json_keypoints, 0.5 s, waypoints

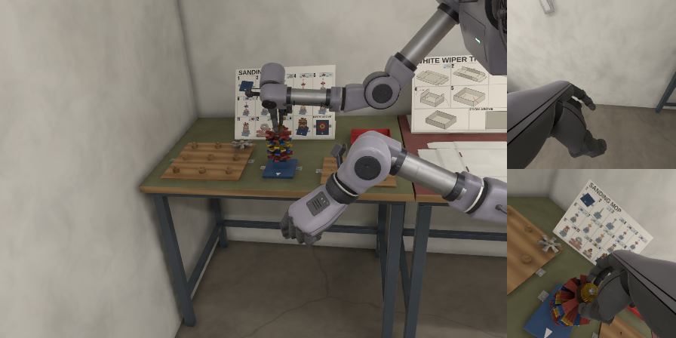R 583 -300 952, -1 1 -100, 5 -100 -1, 41, tips 15 19 124, 23 75 126, 5 76 125, -12 42 59, -28 39 53. L 420 295 960, 14 -33 -93, -85 -52 6, 36, tips 15 -11 124, 24 -82 126, 5 -43 74, -11 -40 66, -27 -38 59. Base. Camera 321 984 1494, 24 -85 -47, -97 -22 -10
{"right": {"points": [584.0, -301.2, 1072.1, 581.6, -269.9, 952.3, 584.4, -331.1, 951.9], "thumb": [15.3, 19.4, 124.2], "index": [23.0, 75.2, 125.5], "middle": [5.0, 76.1, 124.8], "ring": [-11.6, 42.1, 58.8], "little": [-27.5, 39.2, 52.9]}, "left": {"points": [404.2, 335.1, 1071.9, 396.4, 280.6, 961.6, 444.5, 309.6, 958.2], "thumb": [15.0, -11.3, 124.2], "index": [23.6, -81.7, 125.7], "middle": [5.0, -43.4, 73.8], "ring": [-11.3, -39.8, 65.9], "little": [-27.1, -38.0, 59.2]}, "base": [0.0, 0.0, 0.000]}

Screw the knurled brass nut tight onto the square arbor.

{"right": {"points": [581.7, -299.2, 1073.0, 551.7, -290.1, 953.1, 610.8, -309.4, 953.0], "thumb": [15.0, 17.9, 124.2], "index": [23.1, 75.2, 125.0], "middle": [5.0, 75.1, 124.8], "ring": [-11.5, 40.5, 65.9], "little": [-27.3, 37.7, 59.4]}, "left": {"points": [404.7, 334.6, 1072.0, 396.9, 280.1, 961.7, 445.2, 309.2, 958.3], "thumb": [14.7, -10.7, 124.2], "index": [23.4, -82.1, 125.7], "middle": [5.0, -44.1, 73.2], "ring": [-11.3, -39.8, 66.0], "little": [-27.4, -37.9, 59.3]}, "base": [0.0, -0.1, 0.000]}
